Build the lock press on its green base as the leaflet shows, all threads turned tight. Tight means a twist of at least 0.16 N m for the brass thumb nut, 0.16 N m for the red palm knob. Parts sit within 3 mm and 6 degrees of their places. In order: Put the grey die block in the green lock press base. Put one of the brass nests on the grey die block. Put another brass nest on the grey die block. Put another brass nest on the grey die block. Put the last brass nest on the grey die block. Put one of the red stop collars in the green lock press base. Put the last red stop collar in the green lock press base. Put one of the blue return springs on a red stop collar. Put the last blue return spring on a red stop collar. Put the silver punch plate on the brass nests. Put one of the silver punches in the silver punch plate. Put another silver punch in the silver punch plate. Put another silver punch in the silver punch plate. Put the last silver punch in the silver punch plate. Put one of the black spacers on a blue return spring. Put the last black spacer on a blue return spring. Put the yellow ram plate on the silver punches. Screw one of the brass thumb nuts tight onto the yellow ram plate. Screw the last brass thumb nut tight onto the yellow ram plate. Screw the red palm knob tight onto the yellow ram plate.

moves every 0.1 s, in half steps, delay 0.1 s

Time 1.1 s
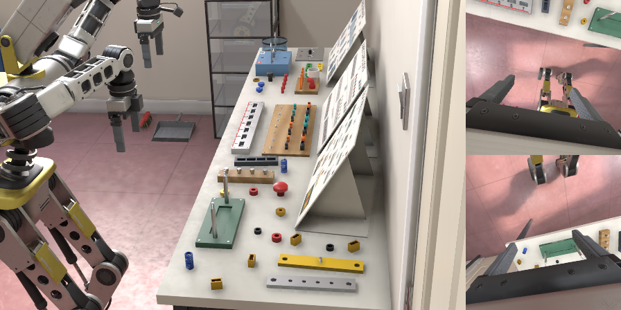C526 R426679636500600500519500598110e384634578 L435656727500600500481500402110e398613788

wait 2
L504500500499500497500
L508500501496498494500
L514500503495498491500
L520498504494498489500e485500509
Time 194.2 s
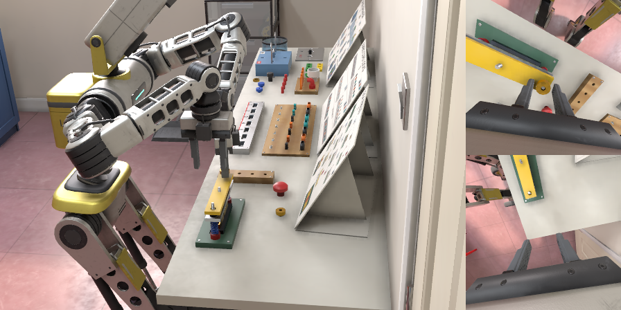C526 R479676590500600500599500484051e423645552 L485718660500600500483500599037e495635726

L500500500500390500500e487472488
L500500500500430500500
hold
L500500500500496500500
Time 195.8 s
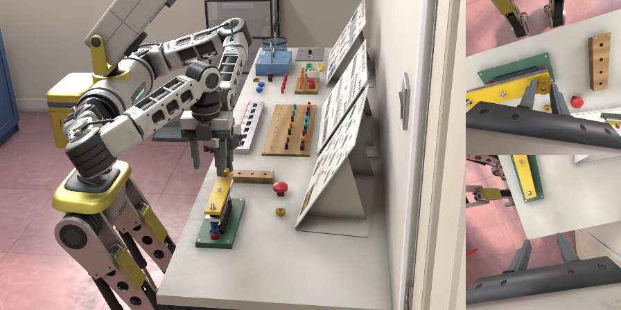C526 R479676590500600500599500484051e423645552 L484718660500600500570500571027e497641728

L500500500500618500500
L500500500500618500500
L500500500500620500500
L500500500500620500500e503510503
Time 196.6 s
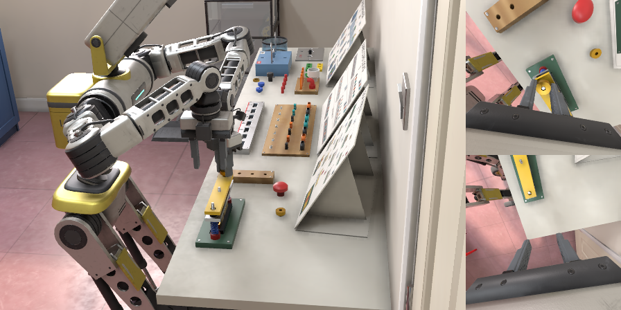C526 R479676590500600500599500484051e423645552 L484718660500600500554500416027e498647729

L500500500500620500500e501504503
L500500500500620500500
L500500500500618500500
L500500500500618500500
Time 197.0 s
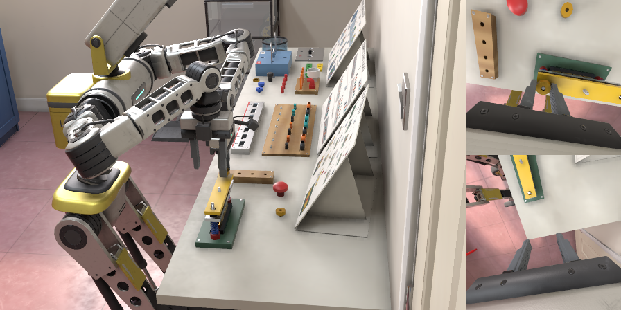C526 R479676590500600500599500484051e423645552 L484718660500600500468500405027e498649729

L500500500500620500500
L500500500500604500510
L500500500500520500500e500498500
L500500500500430500500
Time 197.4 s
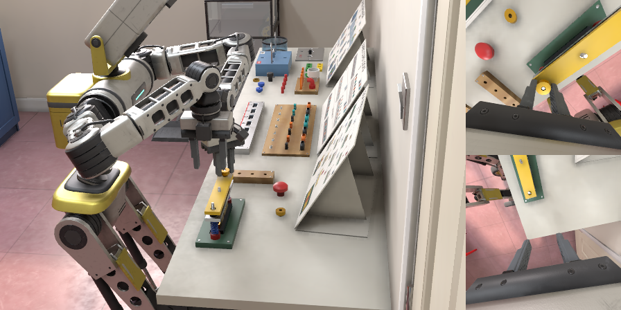C526 R479676590500600500599500484051e423645552 L484718660500600500408500461027e499652730

L500500500500388500500
L500500500500382500500e498488499
L500500500500382500500
L500500500500380500500
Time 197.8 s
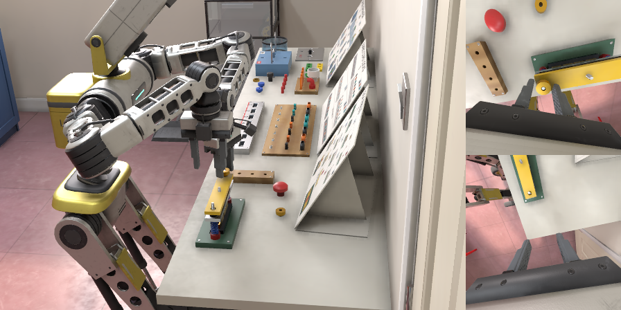C526 R479676590500600500599500484051e423645552 L484718660500600500452500412037e499650730

L500500500500380500500
L500500500500382500500e497486497
L500500500500382500500
L500500500500380500500
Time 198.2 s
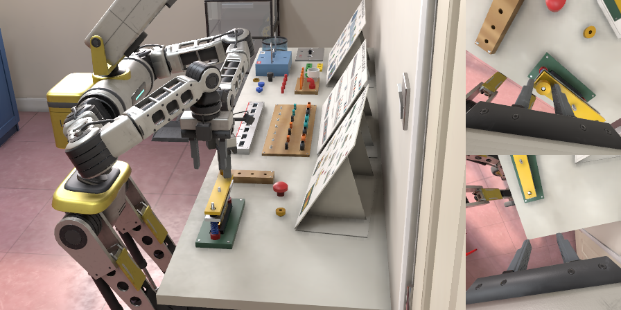C526 R479676590500600500599500484051e423645552 L484718660500600500539500408037e498647729

L500500500498380499500
L500500500500382500500e496482498
L500500500500382500500
L500500500500380500500
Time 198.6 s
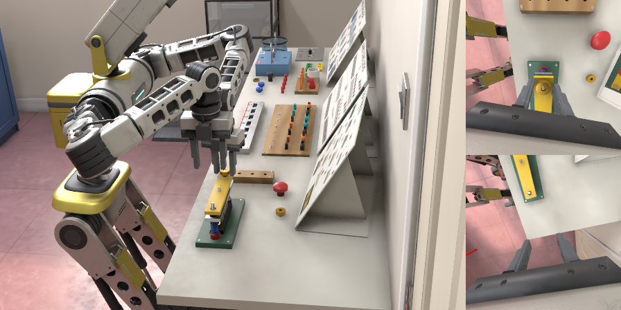C526 R479676590500600500599500484051e423645552 L484718660500600500596500473037e498644729

L500500500500380500500
L500500500500382500500
L500500500500382500500e493478495
L500500500500380500500
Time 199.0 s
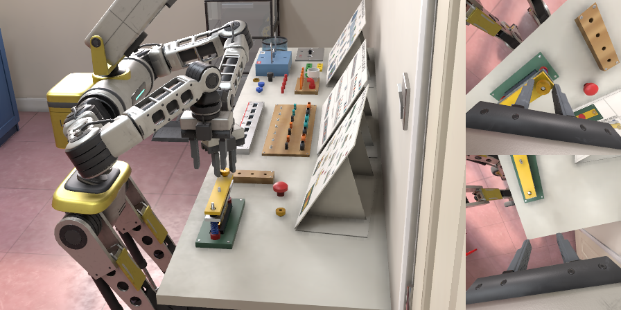C526 R479676590500600500599500484051e423645552 L485718660500600500581500558037e497642728

L500500500500380500500
L500500500500382500500
L500500500500382500500
L498500499500380500500e490474492
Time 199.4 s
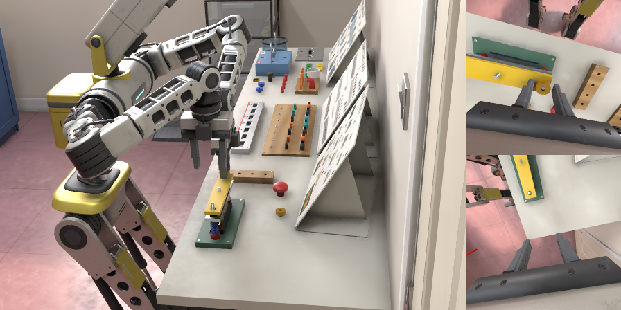C526 R479676590500600500599500484051e423645552 L485718660500600500516500599037e495637727

L500500500500380500500
L500498500500390500500
L500500500500432500500
L500500500500476500500
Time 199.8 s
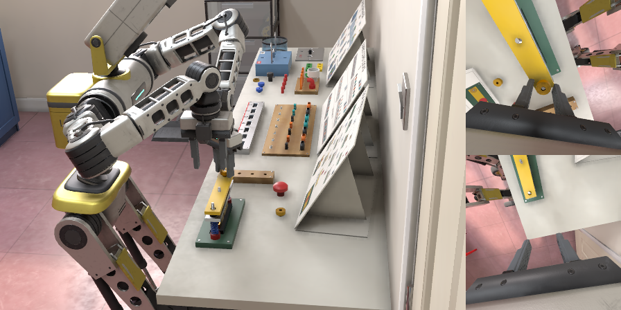C526 R479676590500600500599500484051e423645552 L484718660500600500427500568037e493632725

hold
hold
L500500500500550500463
L500500500500600500500
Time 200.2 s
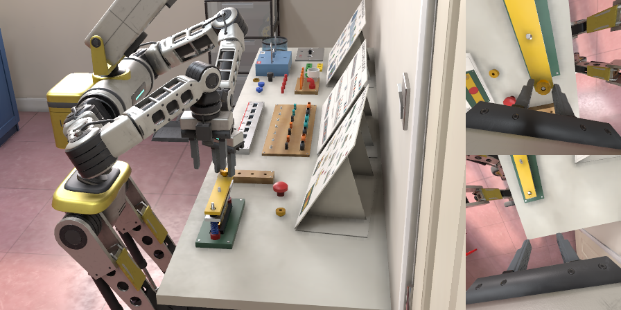C526 R479676590500600500599500484051e423645552 L484718660500600500420500560037e493632724

L500500500500618500500
L500500500500618500500
L500500500500618500500e507518505
L500500500500620500500
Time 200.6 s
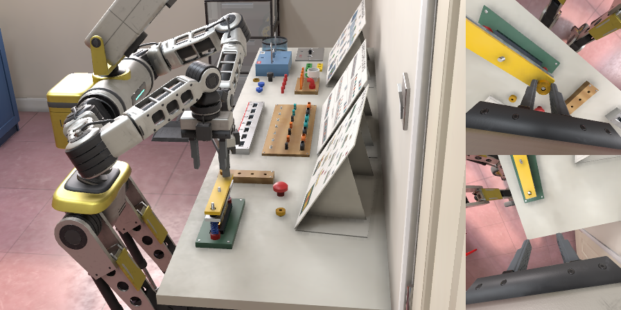C526 R479676590500600500599500484051e423645552 L484718660500600500488500599025e495637727

L500500500500620500500
L500500500500618500500
L500500500500618500500
L500500500500620500500e504512506
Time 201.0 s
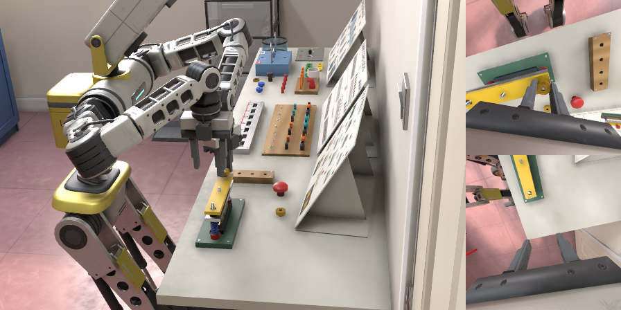C526 R479676590500600500599500484051e423645552 L484718660500600500570500571025e497641728

L500500500500620500500
L500500500500620500500
L500500500500618500500
L500500500500618500500
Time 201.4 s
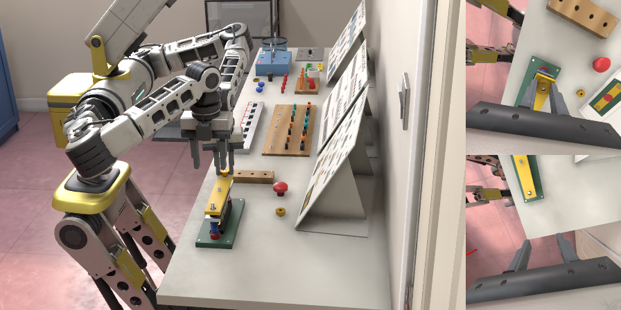C526 R479676590500600500599500484051e423645552 L484718660500600500599500489025e498644729

L500500500500620500500e502508501
L500500500500620500500
L500500500500620500500
L500500500500618500500
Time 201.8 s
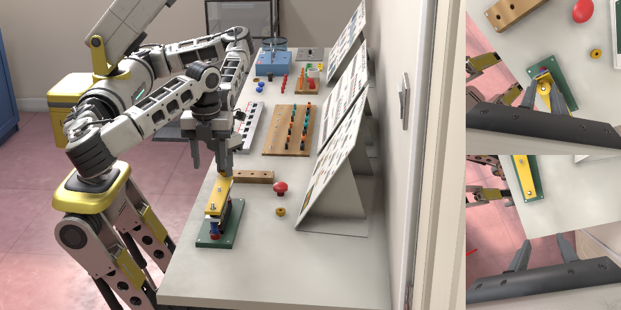C526 R479676590500600500599500484051e423645552 L484718660500600500554500416025e498647729

L500500500500618500500
L500500500498620499500e501508503
L500500500498620499500
L500500500500620500500
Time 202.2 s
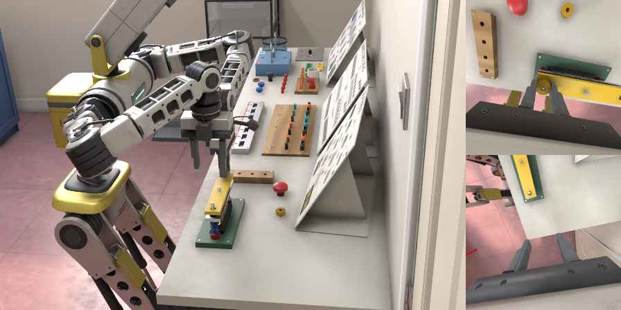C526 R479676590500600500599500484051e423645552 L484718660500600500468500405025e499650730

L500500500500618500500
L500500500500602500512
L500500500500520500500e499496497
L500500500500432500500
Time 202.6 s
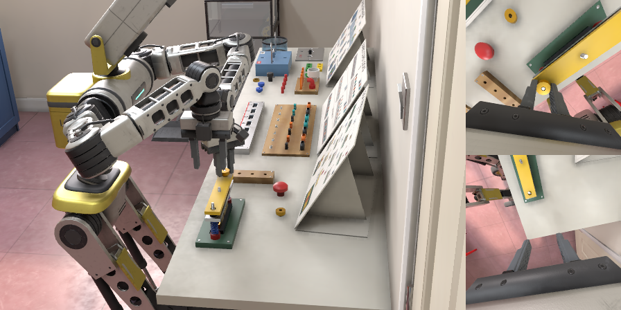C526 R479676590500600500599500484051e423645552 L484718660500600500411500454025e499652730

L500500500500390500500
L500500500500380500500
L500500500500380500500e498488499
L500500500500380500500
